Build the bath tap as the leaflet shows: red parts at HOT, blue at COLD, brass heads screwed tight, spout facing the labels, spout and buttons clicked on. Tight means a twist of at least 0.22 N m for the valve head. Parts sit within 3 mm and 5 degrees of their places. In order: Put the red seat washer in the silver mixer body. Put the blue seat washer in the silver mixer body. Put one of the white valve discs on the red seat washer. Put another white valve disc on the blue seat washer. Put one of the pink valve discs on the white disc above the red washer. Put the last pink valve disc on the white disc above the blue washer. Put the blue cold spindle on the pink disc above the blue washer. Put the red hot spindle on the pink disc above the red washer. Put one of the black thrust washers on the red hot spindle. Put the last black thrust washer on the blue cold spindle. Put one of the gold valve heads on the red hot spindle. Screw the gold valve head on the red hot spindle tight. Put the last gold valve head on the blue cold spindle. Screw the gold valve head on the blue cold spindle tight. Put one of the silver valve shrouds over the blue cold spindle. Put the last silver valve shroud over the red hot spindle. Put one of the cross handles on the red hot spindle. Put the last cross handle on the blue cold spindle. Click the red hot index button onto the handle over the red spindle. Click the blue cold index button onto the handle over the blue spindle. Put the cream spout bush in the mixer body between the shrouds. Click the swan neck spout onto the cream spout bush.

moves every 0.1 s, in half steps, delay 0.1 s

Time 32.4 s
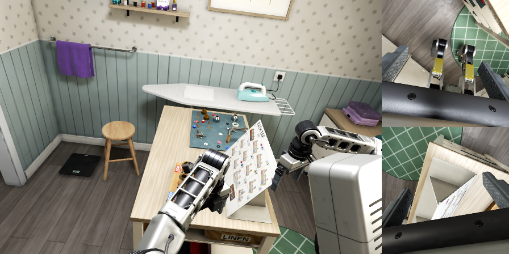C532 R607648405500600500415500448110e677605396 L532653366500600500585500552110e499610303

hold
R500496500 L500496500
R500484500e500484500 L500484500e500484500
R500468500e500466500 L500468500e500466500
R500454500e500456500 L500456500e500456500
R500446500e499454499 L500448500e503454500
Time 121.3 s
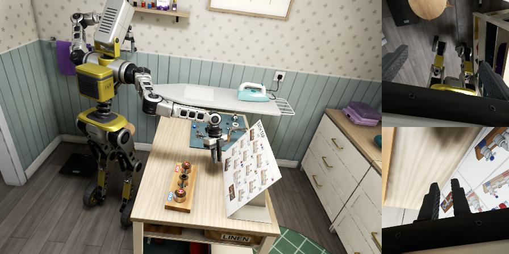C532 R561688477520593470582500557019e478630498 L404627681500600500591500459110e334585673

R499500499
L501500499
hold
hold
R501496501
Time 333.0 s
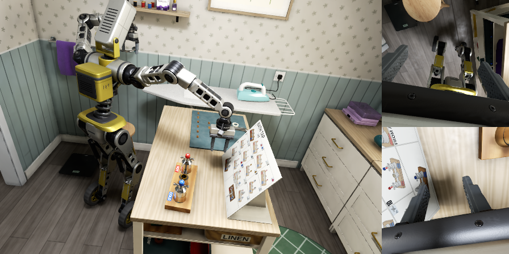C532 R561679486500600493400500503053e499595514 L414627680500600500587500451110e343585679

B500500511
B500500509
B500500507
B500500506
B500500505
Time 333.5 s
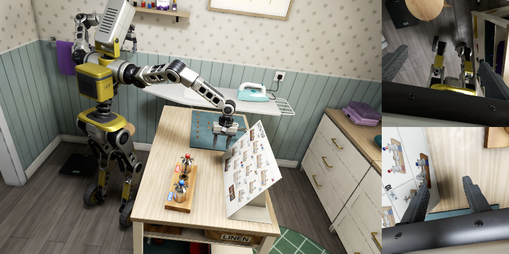C532 R564679492500600493400500499053e501595518 L410627680500600500589500454110e339585677

B500500503
B500500502
B500500508
B500500520
B500500528
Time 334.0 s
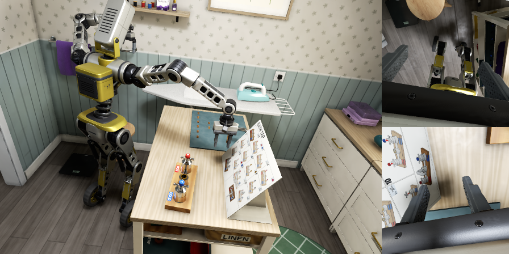C532 R566679496500600493400500497053e503595521 L407627680500600500590500456110e336585675

R500500503 B500500525
hold
R500502497
hold
hold
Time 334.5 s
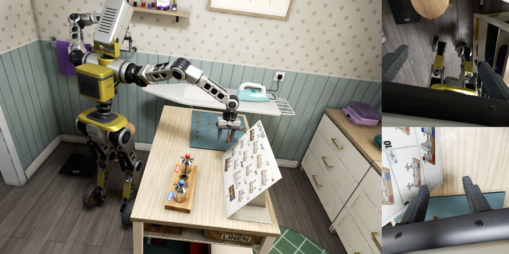C532 R570679506501600493400500492053e506595526 L402627681500600500592500461110e331585672

hold
hold
Re496504493
Re492510483
Re488514478
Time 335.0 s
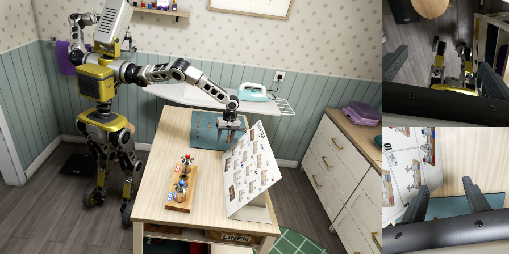C532 R570679506501600493400500492053e505596524 L402627681500600500592500461110e332585672

Re488516478
R499500501e488516478
R495492518499494499500e486498485
R490484539497484500500e483478497
R487486562494474500500e486468505
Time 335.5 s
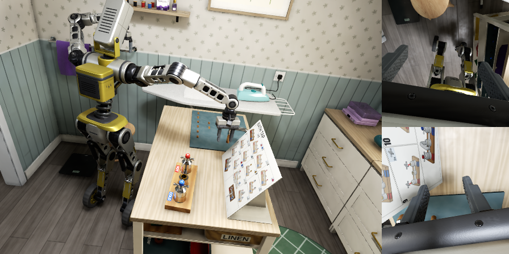C532 R569677509501600492401500486053e501597520 L402627681500600500592500461110e332585672

R486496582494466500500
R489506590494462500500
R491512590494462497500
R496514589494462497500
R500514588494462497500
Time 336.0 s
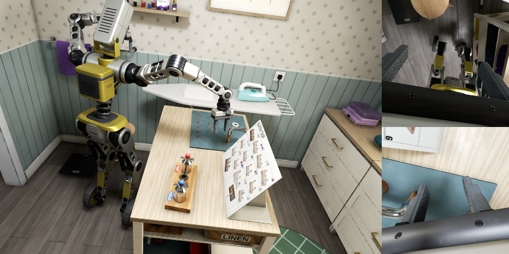C532 R567678530506599487409500458053e500591523 L402627681500600500592500461110e332585672

R506516588494462497500
R511518585496464496500e524514516
R516518584496462496500
R521518581496462496500
R524518579496462496500
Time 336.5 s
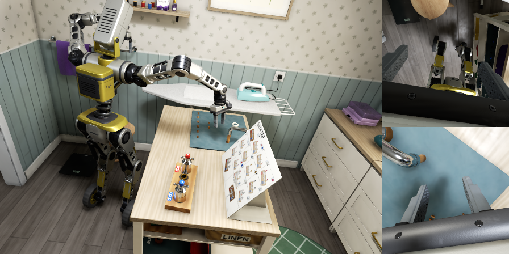C532 R570683555515598486432500426053e508593530 L402627681500600500592500461110e332585672

R529516577497462494500
R534516578497462494500
R538516576497462494500
R544518574497464494500
R549516572499464493500
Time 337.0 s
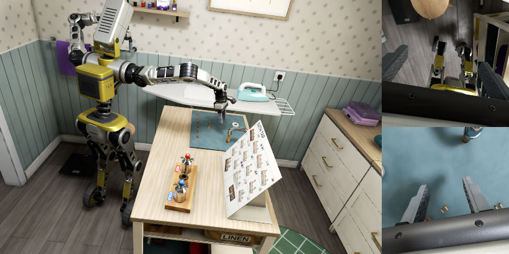C532 R579687576524597490462500408053e517605537 L402627681500600500592500461110e332585672

R553518571499462493500
R558516571499460493500
R563518570500462492500
R567520566500464492500
R570524563500464492500e515612568
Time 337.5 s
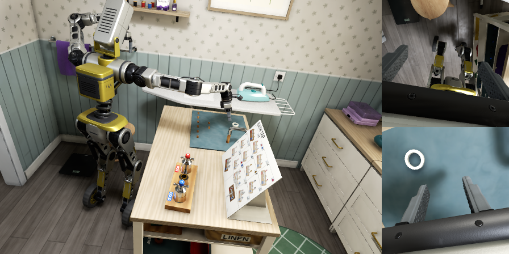C532 R595692594532595499496500400053e525631547 L402627681500600500592500461110e332585672

R570528560500464492500
R558524553500470492500
R538524535500480494500
R526516519500488497500
R515512510500494497500
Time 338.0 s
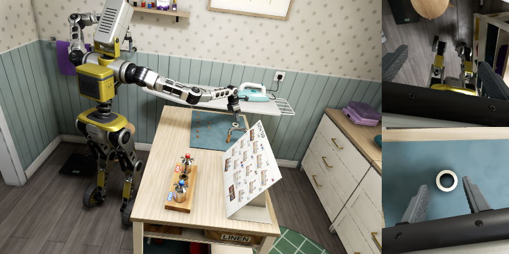C532 R608699605534594507519500402053e526645566 L402627681500600500592500461110e332585672

R507508504
R503506500
hold
hold
hold
hold
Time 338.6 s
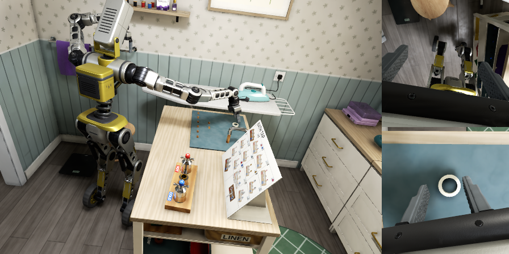C532 R609700606535593507520500402053e526645567 L402627681500600500592500461110e332585672

R502518496
R502536493
R500542494
R501536499
R501526499
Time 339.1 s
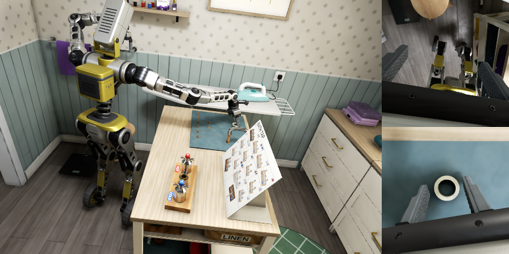C532 R609708605535593507520500402053e525648569 L402627681500600500592500461110e332585672

R500516500
hold
hold
R500500500500500500483
hold
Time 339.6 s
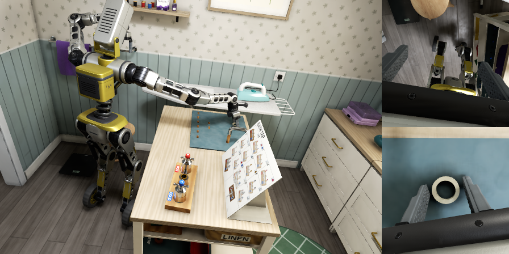C532 R609710605535593507520500402053e525649570 L402627681500600500592500461110e332585672

hold
hold
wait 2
R495478494500498500500
R485458484500494500500
R466452463500486500500
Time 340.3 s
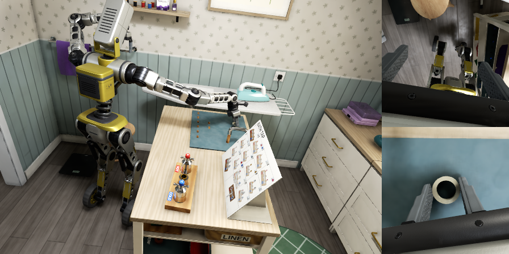C532 R608706603535593508522500402041e526647564 L402627681500600500592500461110e332585672

R445462450500480500500e494412380
R433468440501476501500e491358394
R426474435500474503500e480334429
R423478430500472503500e469348455
R426478418500472503500
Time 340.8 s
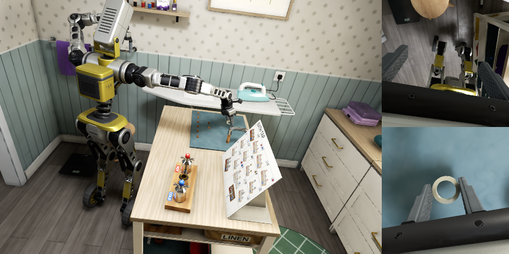C532 R591698588534593515542499409041e521613541 L402627681500600500592500461110e332585672

R431480411500472503500
R434482411501472501500
R438482410501472501500
R439480409499472501500
R441482407499472501500
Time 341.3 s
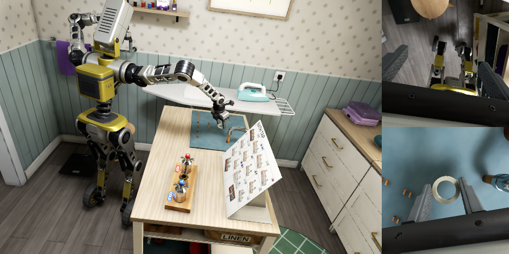C532 R575693567528593522562500422041e510598530 L402627681500600500592500461110e332585672

R444484408500472500500
R448490406501472501500
R451496406500472503500
R460506422499476501500e446528452
R475518447500484500500
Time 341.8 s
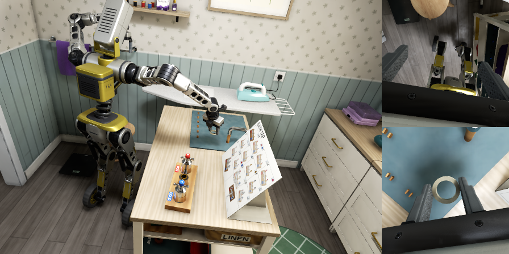C532 R560690541521593529581500441041e489600509 L402627681500600500592500461110e332585672

R490518471500492500500
R498508489
hold
R500500500
R500500500
hold
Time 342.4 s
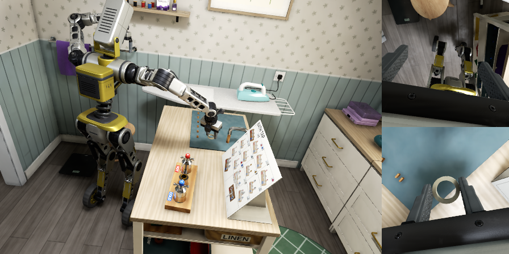C532 R558693537520593530583500444041e488603507 L402627681500600500592500461110e332585672

B500500498
B500500495
B500500492
B500500490
B500500489
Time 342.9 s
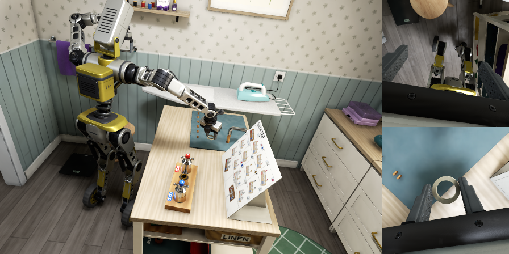C532 R558693534521593529582500443041e487603506 L404627681500600500591500459110e333585673

B500500487
B500500486
B500500484
B500500483
B500500483
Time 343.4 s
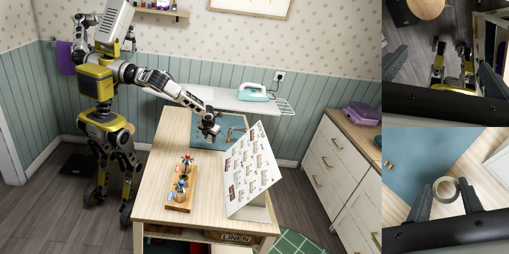C532 R555693525522593528578500438041e482603501 L410627680500600500589500454110e339585677

B500500483
B500500483
B500500483
B500500484
B500500486
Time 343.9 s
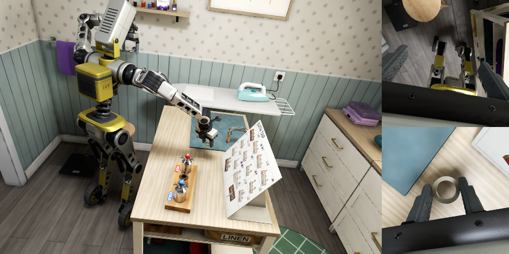C532 R551693515524593527574500433041e477603496 L416627679500600500586500449110e345585680

B500500487
B500500489
B500500491
B500500493
B500500495
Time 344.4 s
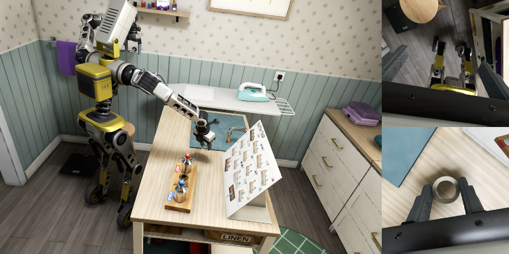C532 R548693509525593526572500430041e473603493 L420627678500600500584500445110e349585682

hold
B500500494
B500500482
B500500471
L501500499 B500500472
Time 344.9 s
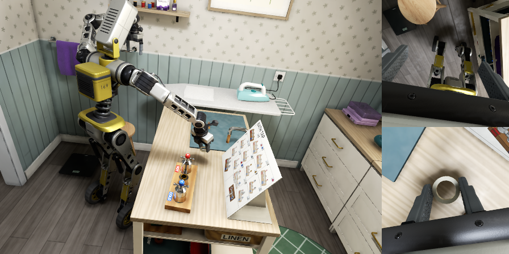C532 R544693502526593524568500427041e469603489 L425627677500600500581500441110e354585684

R499500499 B500500485
R499500501
L499500501
R501500501
hold
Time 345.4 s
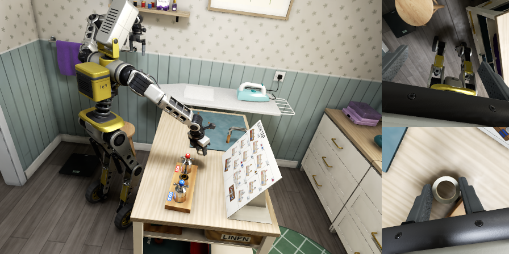C532 R542693498527593524566500425041e466603487 L427627677500600500579500439110e357585686

hold
hold
R503482483500496500500
R508464462500492500500
R509454437500484500500
R507456417500480500500
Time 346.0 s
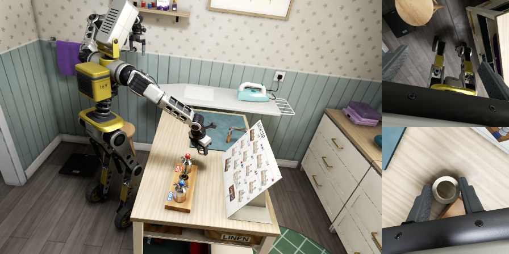C532 R543688493526593525569500428041e465604486 L427627677500600500579500439110e357585686

R499458405500476500500
R488462405500474500500
R472464409500474500500
R458466411500474500500
R442474415499472501500
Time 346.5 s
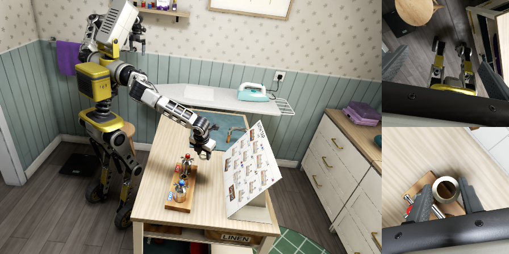C532 R540677468520593531584500446041e467611485 L427627676500600500579500439110e357585686

R430486423499472501500
R426510435500474500500
R425532447500478500500
R446548466499486501500
R469550482499492501500
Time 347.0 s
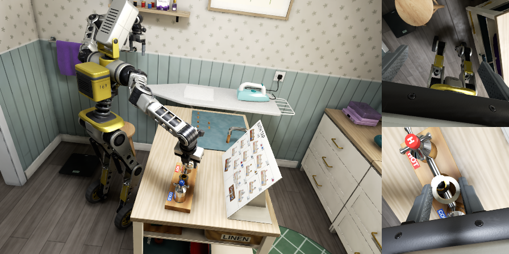C532 R522679450513593534594500466041e465618484 L427627676500600500579500439110e357585686

R486540494
R494526497
R499516499
R500510500
R500506500
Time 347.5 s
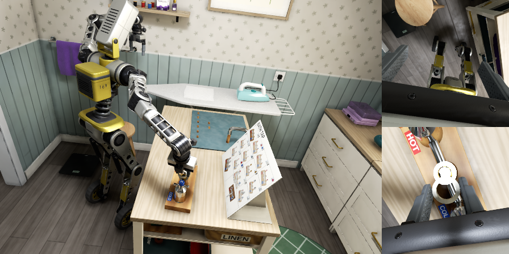C532 R519687449511593534595500468041e465622483 L427627676500600500579500439110e357585686

hold
hold
R500500500
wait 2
R505506511
R509514524
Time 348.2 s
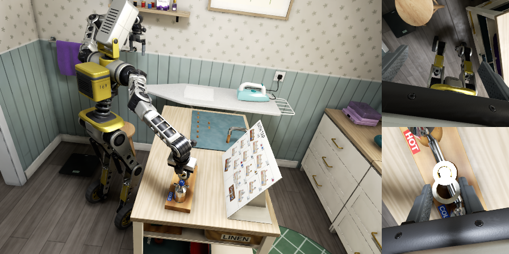C532 R519688450511593534595500468041e465622483 L427627676500600500579500439110e357585686

R510520529
R509522524
R505522514
R503520506
R500514500
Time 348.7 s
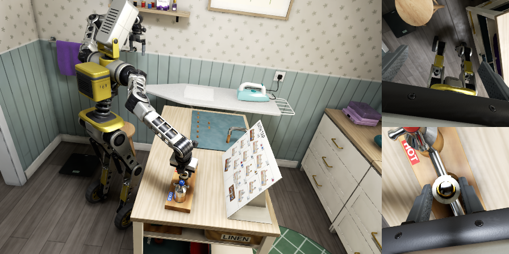C532 R521693455511593534595500468041e463623483 L427627676500600500579500439110e357585686

R500510500
R500508500
R500504500500500500510
R500500500500500500507
R500500500
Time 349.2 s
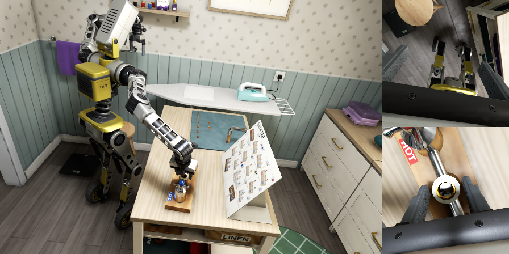C532 R521695455511593534595500468050e463624483 L427627676500600500579500439110e357585686

hold
hold
hold
R501476501
R504450504500502500500
R518426516500508500500
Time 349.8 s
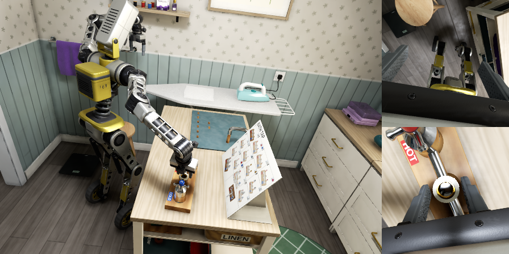C532 R521690455512593534594500467048e462621483 L427627676500600500579500439110e357585686

R537418531501514499500
R555426547501520499500
R566442559501524499485
R573458569501526499500
R577468573501528499500
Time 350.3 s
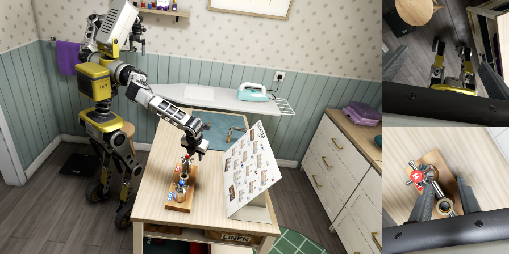C532 R536673468518593532587500450033e463608485 L427627676500600500579500439110e357585686

R578476575503530500500
R577482576504532499500
R575484575503532497500
R574484576501532499500
R574484579501532499500
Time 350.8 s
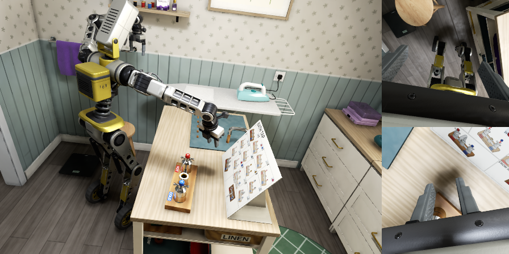C532 R554668486527592527571500430033e470602489 L427627676500600500579500439110e357585686

R572486580500530497500
R571484582500530497500e546482528
R569484580503532497500e548484531
R568484582503532497500e550482538
R567484583500530497500
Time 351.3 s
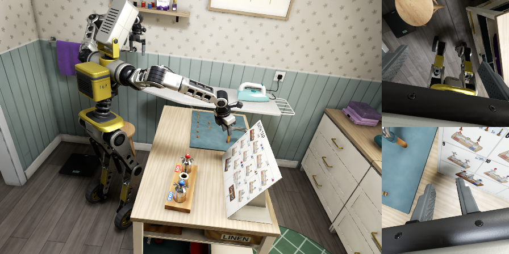C532 R575663510535592518546500411033e486595499 L427627676500600500579500439110e357585686

R565484584500530497500
R564484583501532499500
R564486583501532499500
R561490586500532497500
R558500585500530497500
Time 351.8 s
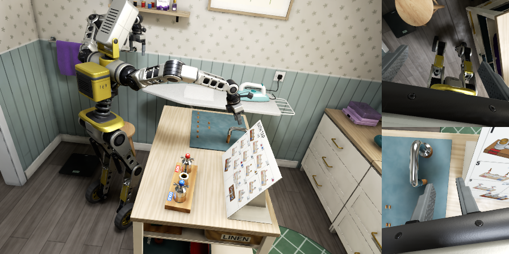C532 R592660533540591507519500402033e501593514 L427627676500600500579500439110e357585686

R557512584502528496500
R549534572502524496500e552530558
R538552558501520499500e542534551
R521552535501514499500e531528536
R511542517
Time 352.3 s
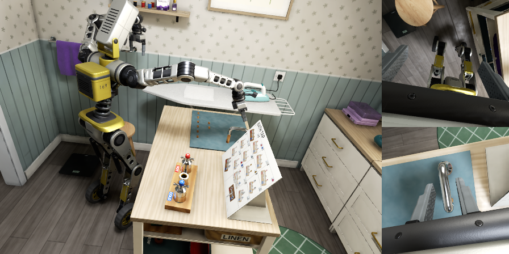C532 R603669549542591499498500400033e514599529 L427627677500600500579500439110e357585686

R504526507
R501516501
R500510500
R500506500
R500504500
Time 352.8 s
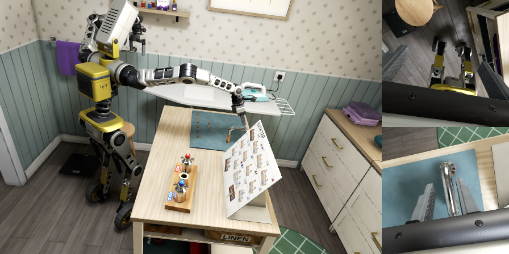C532 R604674550542591499498500400033e515601530 L427627676500600500579500439110e357585686

hold
hold
hold
R516502499500502500500
R531508498
R543520496499502501500
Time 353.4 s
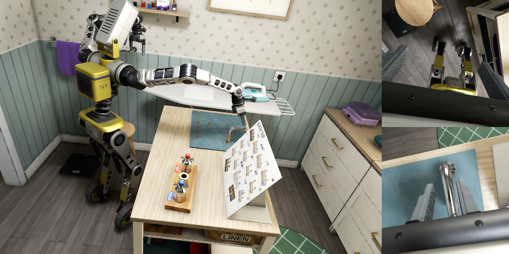C532 R605674550543590499497501400033e516602531 L427627676500600500579500439110e357585686

R547528494500502500500
R534542498e525546548
R516558499
R504558502
R499552501e507520516
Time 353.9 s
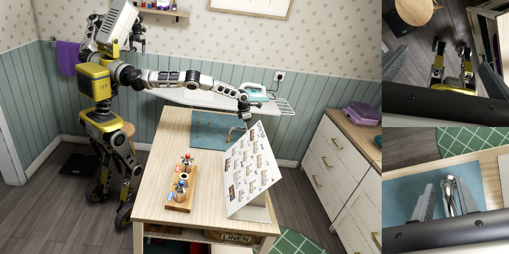C532 R614685550542591499496500400033e522615542 L427627677500600500579500439110e357585686

R497538500e505502531
R499522499499500499500
hold
R499502499
hold
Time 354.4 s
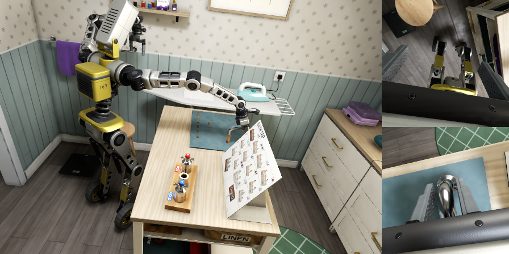C532 R613692550543590498496500400033e523616547 L427627677500600500579500439110e357585686

hold
hold
R500506500 L500506500
R500516500e501516501 L500516500e500516500
R500522500e500524500 L500522500e500524500
R501518501e500518500 L500518500e501520499
